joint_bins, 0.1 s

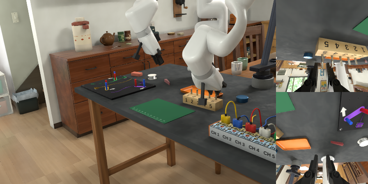R joints 40 2 -39 124 5 80 4, 404 -306 165, -44 5 -90, -8 -100 -1, 20. L joints 38 30 -19 107 39 86 26, 400 63 90, -66 -29 -69, 42 -91 -2, 20. Camera 1207 841 454, -48 -82 -31, -85 53 -8

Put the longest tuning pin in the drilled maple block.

128 128 128 128 128 128 128 57 131 119 126 130 122 125 133 57
